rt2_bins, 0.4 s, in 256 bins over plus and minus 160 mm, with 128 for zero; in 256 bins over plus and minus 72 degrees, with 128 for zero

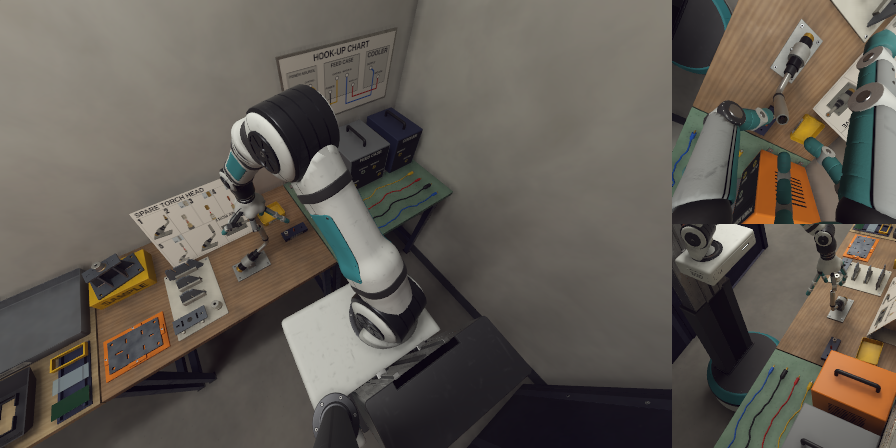R 583 179 298, 11 3 -99, 97 -24 10, 53, tips 0 -34 146, 112 -36 130, 20 28 147, -20 27 146, -112 -36 130. Base. Camera 5 154 1006, 49 -27 -83, -48 -88 0

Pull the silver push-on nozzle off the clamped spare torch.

0 129 129 113 126 138 133 170 128 128 128 128 128 128 128 128 128 128 128 128 128 128 128 128 128 128
